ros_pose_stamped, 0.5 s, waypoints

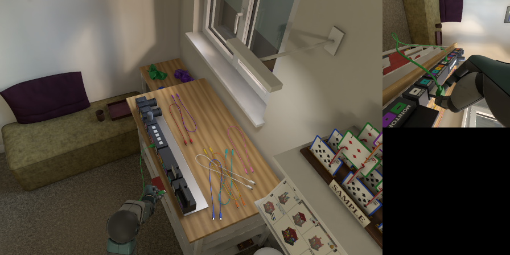R 562 -246 986, 22 -66 -72, 95 32 -1, 7, tips 14 31 124, 15 61 126, 7 45 62. Base. Camera -193 -134 2351, 63 -22 -75, -28 -96 4
pose: {position: {x: 0.5621, y: -0.2464, z: 0.9859}, orientation: {x: 0.538, y: 0.756, z: -0.221, w: 0.302}}
gripper: {position: 0.0066}
thumb: {thumb_x: 0.0139, thumb_y: 0.0315, thumb_z: 0.1244}
index: {index_x: 0.0154, index_y: 0.0611, index_z: 0.1256}
middle: {middle_x: 0.0069, middle_y: 0.0451, middle_z: 0.0624}
base: {forward: 0.0000, left: 0.0000, turn_left: 0.000}

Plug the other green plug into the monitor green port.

pose: {position: {x: 0.5667, y: -0.2803, z: 0.8746}, orientation: {x: 0.557, y: 0.742, z: -0.228, w: 0.296}}
gripper: {position: 0.0000}
thumb: {thumb_x: 0.0152, thumb_y: 0.0452, thumb_z: 0.1205}
index: {index_x: 0.0173, index_y: 0.0475, index_z: 0.1214}
middle: {middle_x: 0.0068, middle_y: 0.0451, middle_z: 0.0632}
base: {forward: -0.0001, left: 0.0000, turn_left: 0.000}
